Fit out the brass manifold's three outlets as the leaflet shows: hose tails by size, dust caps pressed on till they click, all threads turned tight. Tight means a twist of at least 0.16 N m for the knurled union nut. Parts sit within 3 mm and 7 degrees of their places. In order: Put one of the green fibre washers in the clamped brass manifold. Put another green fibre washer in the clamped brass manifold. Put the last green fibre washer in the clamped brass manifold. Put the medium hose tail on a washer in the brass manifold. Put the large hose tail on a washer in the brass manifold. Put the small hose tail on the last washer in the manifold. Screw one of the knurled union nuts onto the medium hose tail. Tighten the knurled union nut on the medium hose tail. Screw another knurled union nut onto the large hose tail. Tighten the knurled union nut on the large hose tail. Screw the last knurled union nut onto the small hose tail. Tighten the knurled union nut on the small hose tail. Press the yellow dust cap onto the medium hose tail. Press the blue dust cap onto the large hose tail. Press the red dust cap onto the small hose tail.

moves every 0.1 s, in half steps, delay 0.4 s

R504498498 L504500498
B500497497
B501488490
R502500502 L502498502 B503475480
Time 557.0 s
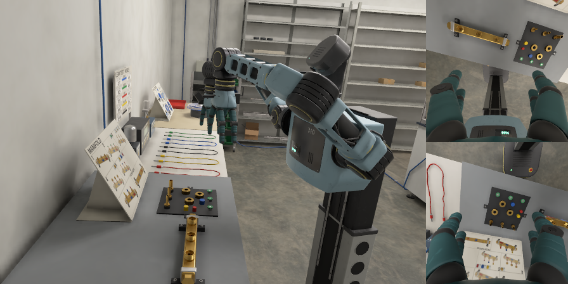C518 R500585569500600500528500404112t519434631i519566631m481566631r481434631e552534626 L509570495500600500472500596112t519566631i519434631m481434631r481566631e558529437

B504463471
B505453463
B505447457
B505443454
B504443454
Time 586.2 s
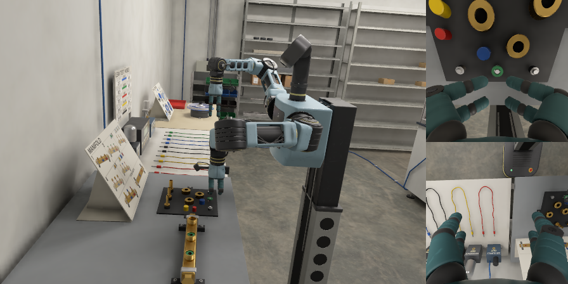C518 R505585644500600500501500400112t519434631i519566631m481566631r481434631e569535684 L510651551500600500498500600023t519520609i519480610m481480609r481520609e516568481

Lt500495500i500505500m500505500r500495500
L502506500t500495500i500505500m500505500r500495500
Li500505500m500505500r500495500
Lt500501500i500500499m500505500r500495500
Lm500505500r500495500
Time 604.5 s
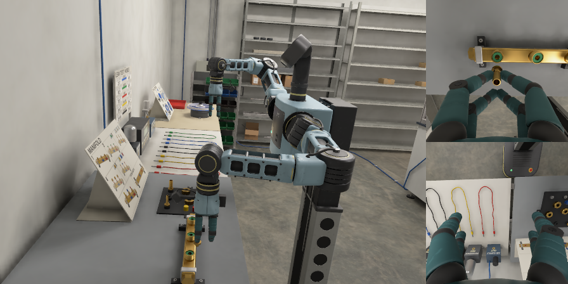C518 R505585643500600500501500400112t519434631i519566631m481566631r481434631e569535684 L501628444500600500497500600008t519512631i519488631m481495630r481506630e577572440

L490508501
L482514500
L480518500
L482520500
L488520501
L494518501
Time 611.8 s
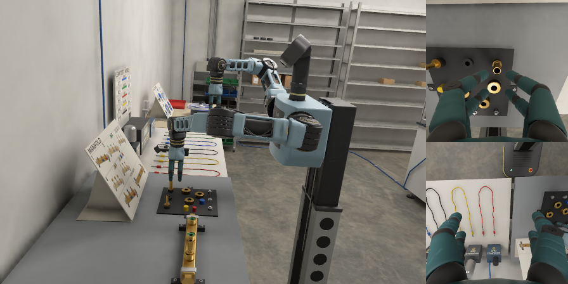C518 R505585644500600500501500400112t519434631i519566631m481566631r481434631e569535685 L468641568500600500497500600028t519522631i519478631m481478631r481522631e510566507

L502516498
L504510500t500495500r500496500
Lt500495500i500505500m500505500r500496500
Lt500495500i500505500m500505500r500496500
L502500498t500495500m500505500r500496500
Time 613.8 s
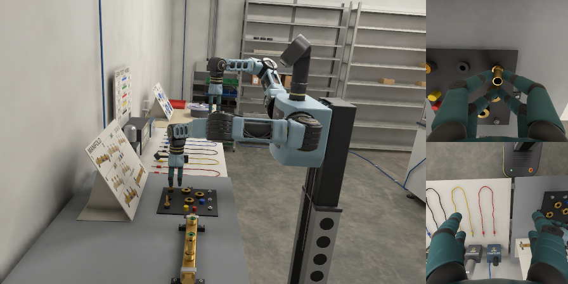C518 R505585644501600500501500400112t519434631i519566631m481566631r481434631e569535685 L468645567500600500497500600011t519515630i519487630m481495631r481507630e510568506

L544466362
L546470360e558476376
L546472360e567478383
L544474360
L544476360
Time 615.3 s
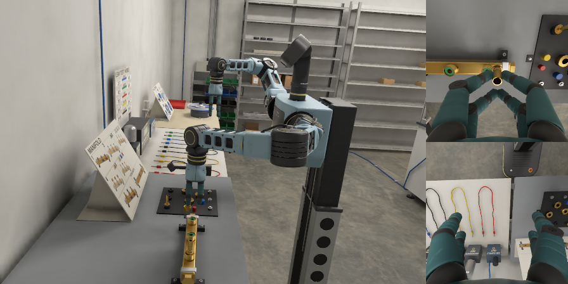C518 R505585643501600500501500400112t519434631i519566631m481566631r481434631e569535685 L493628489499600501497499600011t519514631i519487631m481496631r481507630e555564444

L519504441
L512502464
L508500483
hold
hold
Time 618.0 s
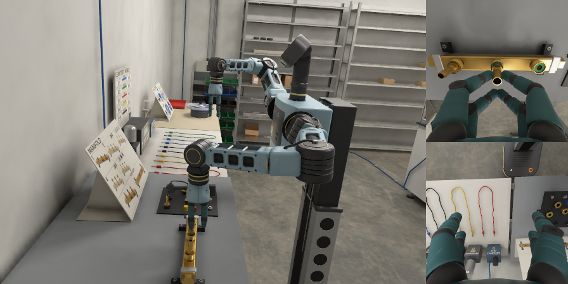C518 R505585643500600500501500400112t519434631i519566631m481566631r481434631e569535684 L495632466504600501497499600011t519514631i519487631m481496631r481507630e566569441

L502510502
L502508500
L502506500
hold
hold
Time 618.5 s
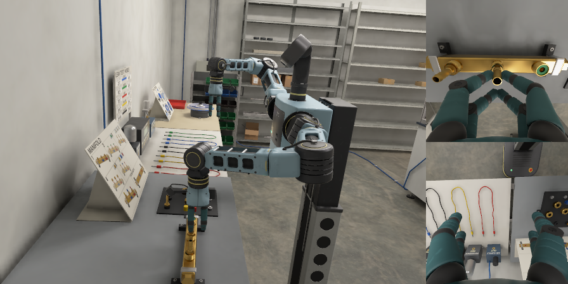C518 R505585643500600500501500400112t519434631i519566631m481566631r481434631e569534684 L495635466503600501497500600011t519514631i519487631m481496631r481507630e565569441

hold
hold
hold
L504502500500500498500t500496498i500506498m500507497r500494497
Lt500501500i500499500m500499500r500499500
Lt500502500i500498500m500498500r500502500
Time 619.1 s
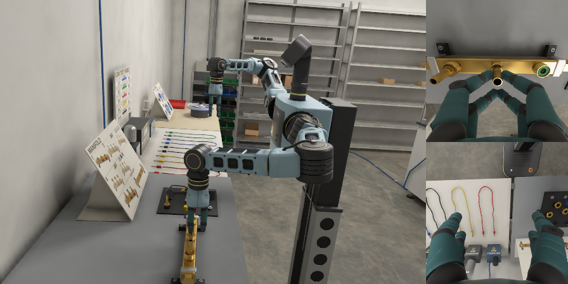C518 R505585643500600500501500400112t519434631i519566631m481566631r481434631e569534684 L495635466503600501497500600011t519514630i519487631m481496631r481507630e565569441

Lt500504500i500496500m500496500r500504500
Lt500506500i500494500m500489500r500510500
Lt500506500i500495500m500488500
Lt500501500i500498500r500507500
hold
L502494500
L502484500
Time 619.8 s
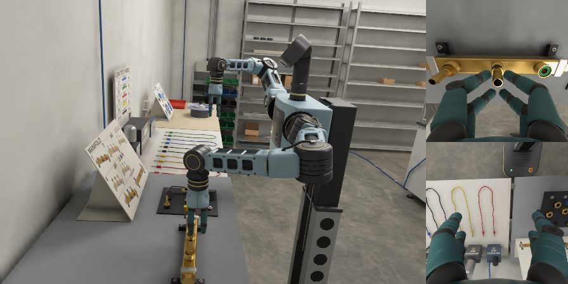C518 R505585643500600500501500400112t519434631i519566631m481566631r481434631e569534684 L495636466504600501497500600023t519520630i519481631m481486631r481515631e565569441

L501468506t500500501
L496450517
Re498500498 L488444540e477476507
L476446567
L465458595500500502500
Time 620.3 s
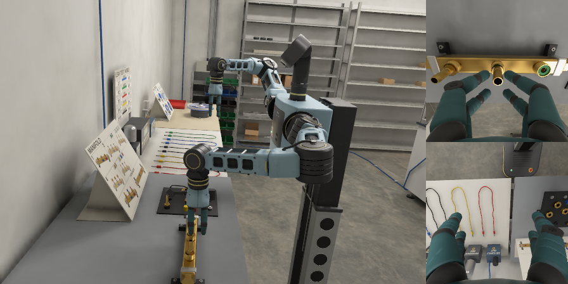C518 R505585643501600500501500400112t519434631i519566631m481566631r481434631e569534684 L495634466504600501497500600023t519519631i519481631m481481631r481519631e565569441

L457474614
L456488622
L454500626500500502500
L454510626e404470559
L454518626e403474570
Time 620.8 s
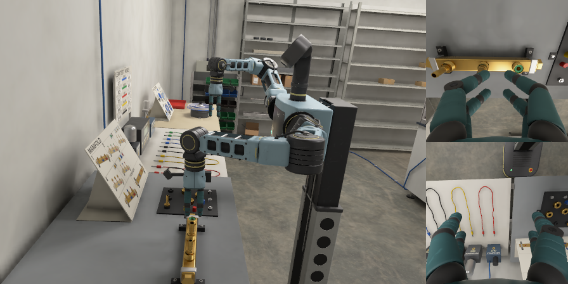C518 R505585643500600500501500400112t519434631i519566631m481566631r481434631e569535684 L490624480503600500497500600023t519520631i519481631m481481631r481519631e556563444

L456524626502500504500
L456530624
L458536620
L459540614502500504500
L463542601
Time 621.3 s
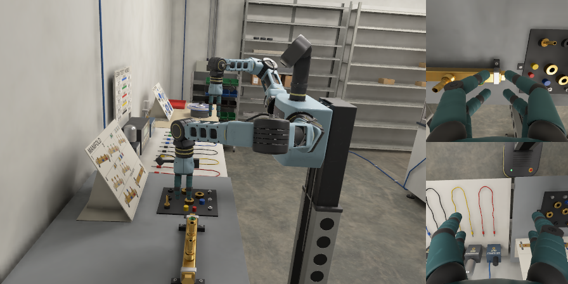C518 R505585643500600500501500400112t519434631i519566631m481566631r481434631e569535684 L480626505503600499497501600023t519520631i519481631m481481631r481519631e536557456

L469542584500502504500
L479538563
L487530542
L493522523502500504500
hold
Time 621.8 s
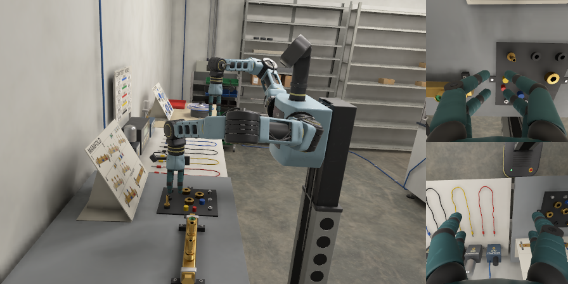C518 R505585644500600500501500400112t519434631i519566631m481566631r481434631e569535684 L471634527502600500497501600023t519520631i519481631m481481631r481519631e521559473

L500504502
hold
hold
hold
hold
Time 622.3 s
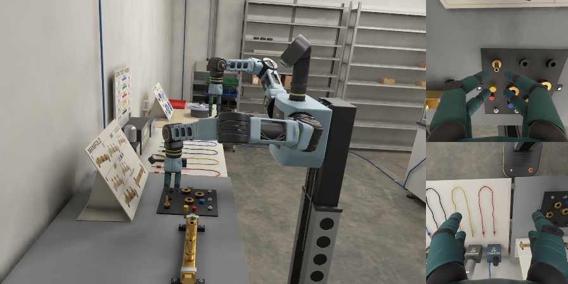C518 R505585644500600500501500400112t519434631i519566631m481566631r481434631e569535685 L469638533500600500497500600023t519520631i519481631m481481631r481519631e518561478

L502500496
hold
hold
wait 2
L502510500
L504522498
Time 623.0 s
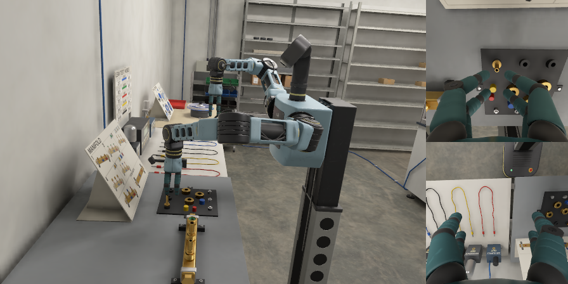C518 R505585644500600500501500400112t519434631i519566631m481566631r481434631e569535685 L469639533500600500497500600023t519520631i519481631m481481631r481519631e518561478

L504536498
L502544498
L502542500
L502538500t500494500i500504500m500505500r500496500
L502526500e495508509
L504516500t500494499i500504500r500496500
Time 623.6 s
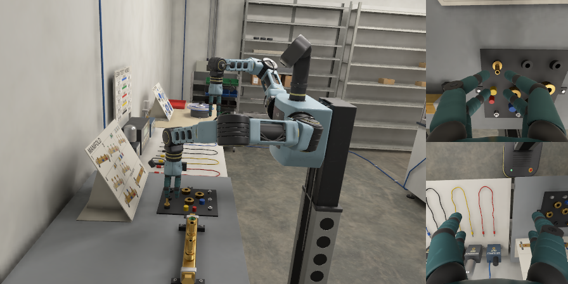C518 R505585644500600500501500400112t519434631i519566631m481566631r481434631e569535685 L469643533500600500497500600023t519520631i519481631m481481631r481519631e517563478

L502508498t500494499i500504500m500505500r500496500
L502502498t500495500i500504500m500505500r500496500
L502500498t500496500i500504500m500505500r500496500
Lt500501500i500499500m500505500r500496500
Li500499500m500505500r500496500
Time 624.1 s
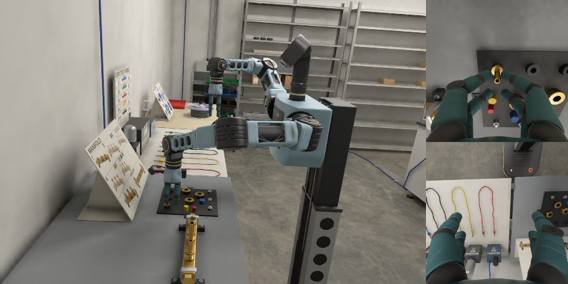C518 R505585644500600500501500400112t519434631i519566631m481566631r481434631e569535685 L469649533500600500497500600011t519512631i519485631m481486631r481514631e516565479

Lm500505500r500496500
Lr500496500
Lr500496500
Lt500498499i500504499m500504498r500497499
Lt500494498i500509497m500509496r500492496
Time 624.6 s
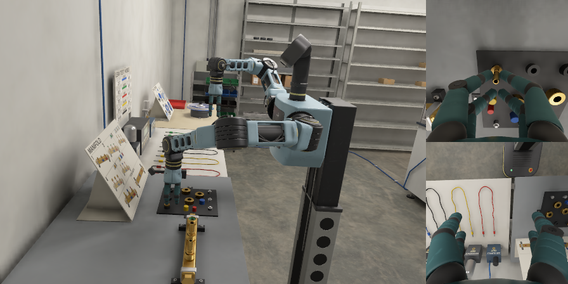C518 R505585644500600500501500400112t519434631i519566631m481566631r481434631e569535685 L469649533500600500497500600010t519512631i519486631m481494631r481508631e516565479

L502494498t500492497i500513495m500514493r500488494
L502482500t500492497i500512495r500488494
L505466493i500512495
L513450486
L526440465
L543436439
L559440415
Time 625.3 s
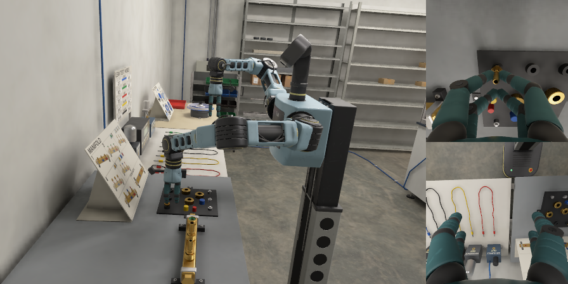C518 R505585644501600500501500400112t519434631i519566631m481566631r481434631e569535685 L469647533500600500497500600005t519510630i519488631m481495631r481507631e517564479

L571444399
L576452393
L580458388e598494410
L578464390e605502417
L576470393
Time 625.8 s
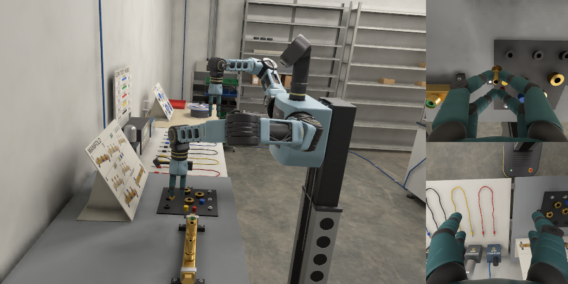C518 R505585644501600500501500400112t519434631i519566631m481566631r481434631e569535685 L477635521499600501497499600005t519510630i519488631m481495631r481507631e527559465

L569478403
L561488414
L549496434
L535502454
L523504471
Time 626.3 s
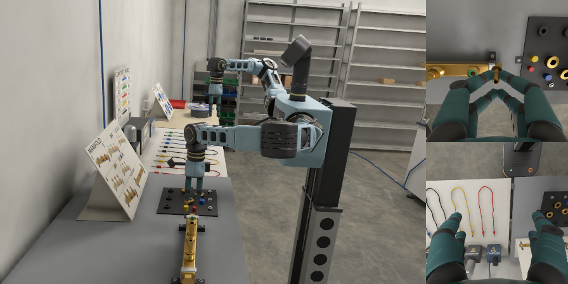C518 R505585643501600500501500400112t519434631i519566631m481566631r481434631e569535684 L493627499498600501497499600005t519510630i519488631m481495631r481507631e549560447

hold
hold
hold
hold
L496504500498500498500
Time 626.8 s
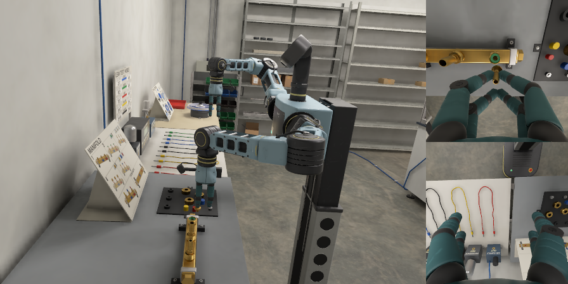C518 R505585643501600500501500400112t519434631i519566631m481566631r481434631e569535684 L499627489499600501497499600005t519510630i519488631m481495631r481507631e560565442

L488508499496500498500
L480514500496500496500
L478516501496500496500
L482518500
L488518499
L494516501498500500500
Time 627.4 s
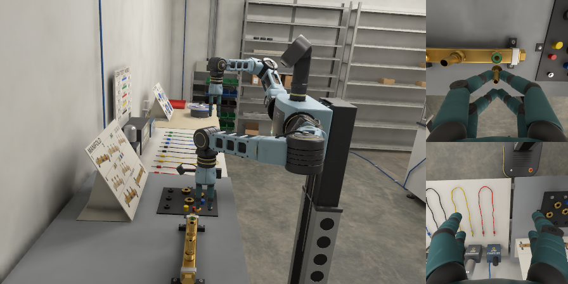C518 R505585643500600500501500400112t519434631i519566631m481566631r481434631e569535684 L498628489501600499497501600005t519510630i519488631m481495631r481507631e557564443

L498514500
L502512500
L502512500
L502510500
L502510500
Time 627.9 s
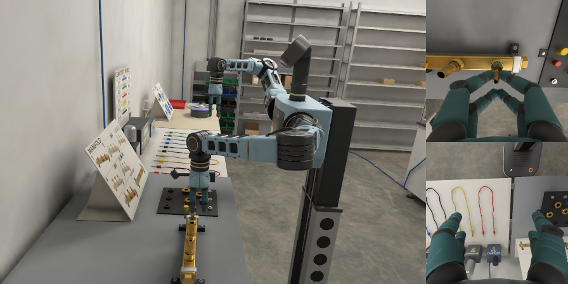C518 R505585643500600500501500400112t519434631i519566631m481566631r481434631e569535684 L495632489503600497497503600005t519510630i519488631m481495631r481507631e553563445

L502510500
L502510500
hold
hold
hold
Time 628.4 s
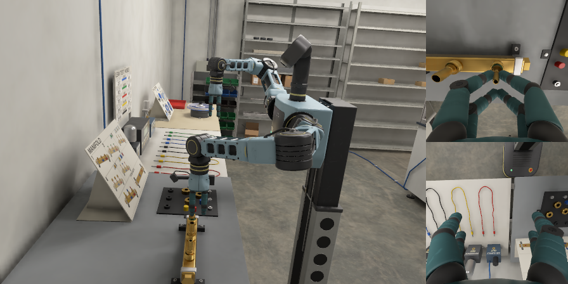C518 R505585643500600500501500400112t519434631i519566631m481566631r481434631e569535684 L495635489503600497497503600005t519510630i519488631m481495631r481507631e553564445

hold
hold
L502500502
hold
hold
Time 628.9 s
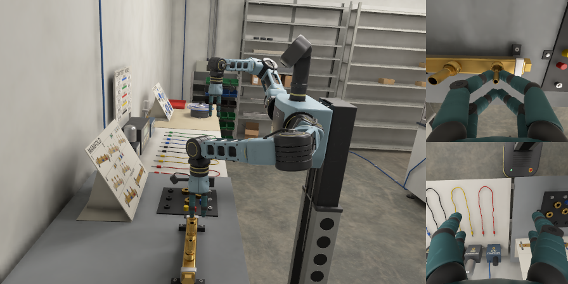C518 R505585643500600500501500400112t519434631i519566631m481566631r481434631e569535684 L495636489502600497497503600005t519510630i519488631m481495631r481507631e553564445

L502498502
hold
hold
Lt500496499i500506498m500507497r500494497
Lt500501500i500501500m500499500r500499500
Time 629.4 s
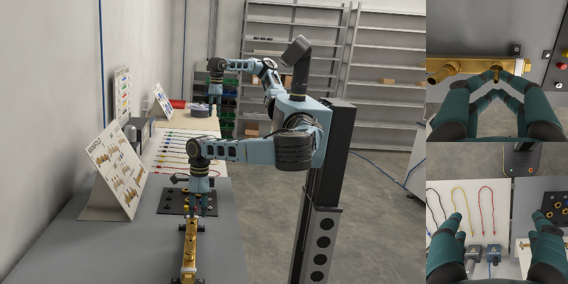C518 R505585643500600500501500400112t519434631i519566631m481566631r481434631e569535684 L495636489502600497497503600005t519510630i519488631m481495631r481507631e553564445

Lt500502500i500498500m500498500r500502500
Lt500504500i500496500m500496500r500504500
Lt500505500i500494500m500491500r500507500
Lm500491500r500507500
Lt500502500i500499500
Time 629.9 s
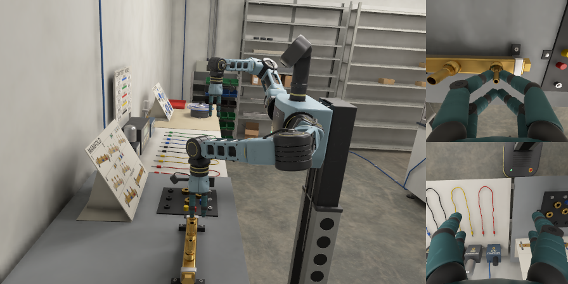C518 R505585643500600500501500400112t519434631i519566631m481566631r481434631e569535684 L495636489502600497497503600008t519511631i519487631m481494631r481508631e553564445

Li500502500
L502494500i500502500
L502484500
L503470506500494500500t500507500i500493500m500493500r500507500
L500454514500482500500i500493500
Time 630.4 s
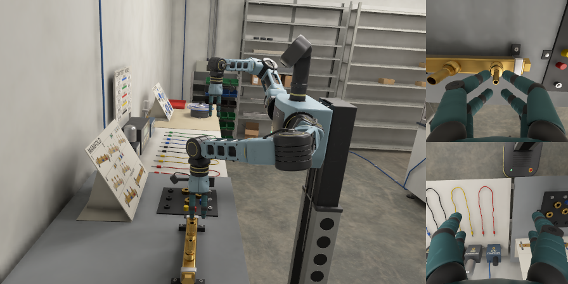C518 R505585643500600500501500400112t519434631i519566631m481566631r481434631e569535684 L495636489502600497497503600017t519516631i519483631m481484631r481516631e553564445

L496450537500466500500r500506500e477476513
L490460568500450500500e451468528
L485480596502434502500e432460542
L481502615502422502500e418468554
L482520621502414502500e413476564
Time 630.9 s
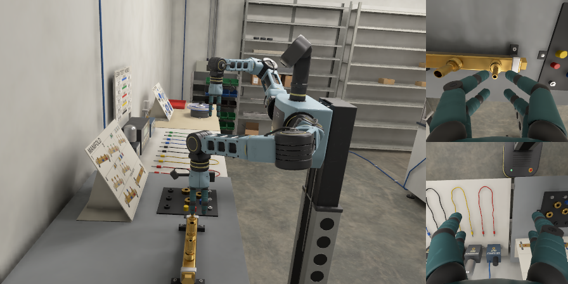C518 R505585643500600500501500400112t519434631i519566631m481566631r481434631e569535684 L495630491502600497489503599028t519522631i519478631m481478631r481522631e552562445

L482532623502410502500
L482540621502408504500
L484546619502408504500
L483552613502410504500
L484554609502410504500
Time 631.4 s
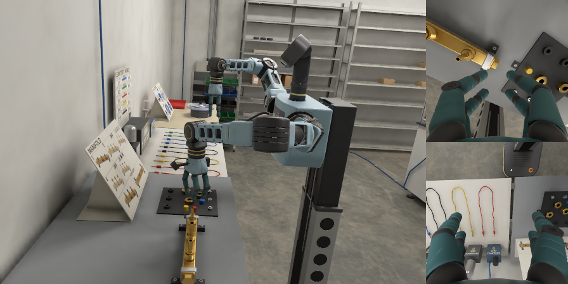C518 R505585644501600500501500400112t519434631i519566631m481566631r481434631e569535684 L490630513503600498440503580030t519523631i519477631m481477631r481523631e536556456

L485550596500412504500
L489546582500418504500e454512576
L491536561500428504500
L495528541502444504500
L497518525502460502500
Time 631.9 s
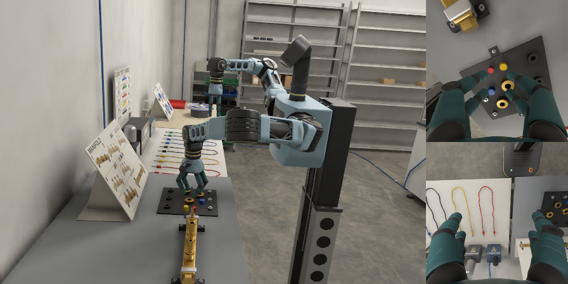C518 R505585644500600500501500400112t519434631i519566631m481566631r481434631e569535684 L486640536502600499404502528030t519523631i519477631m481477631r481523631e521558474

hold
hold
hold
hold
hold
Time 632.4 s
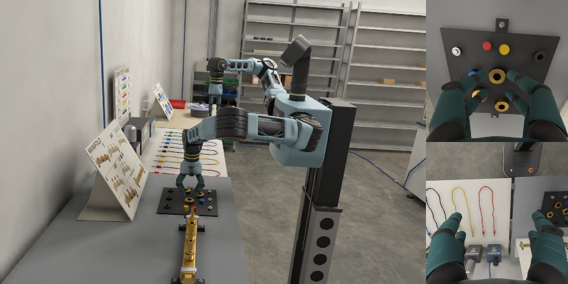C518 R505585644500600500501500400112t519434631i519566631m481566631r481434631e569535684 L485646545500600500401500489030t519523631i519477631m481477631r481523631e516560482

hold
hold
L502500496
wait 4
L504508498
L504516498
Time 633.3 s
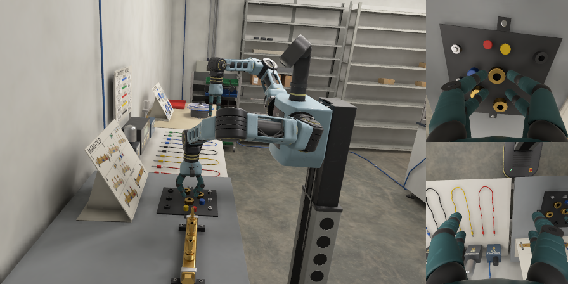C518 R505585644500600500501500400112t519434631i519566631m481566631r481434631e569535685 L485646545500600500401500489030t519523631i519477631m481477631r481523631e516560482

L504528498
L502532498
L502532498
L502526498t500496500i500505500m500506500r500495500
L502518498
L502512498t500496500i500505500r500495500
Lt500496500i500505500m500506500r500495500
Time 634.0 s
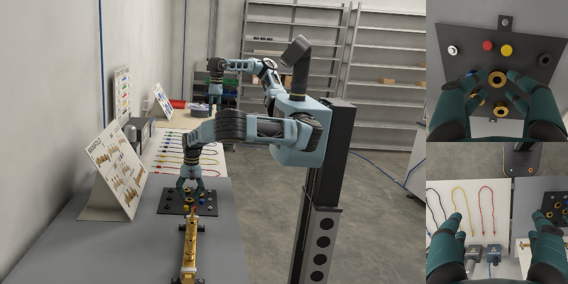C518 R505585644500600500501500400112t519434631i519566631m481566631r481434631e569535684 L485651545500600500401500489030t519523631i519477631m481477631r481523631e515562483

Lt500496501i500505500m500506500r500495500
Lt500496501i500505500m500501500r500499500
Lt500498499i500504498m500505498r500495498
Lt500494496i500511495m500513494r500487495
Lt500492496i500514494m500515493r500485494
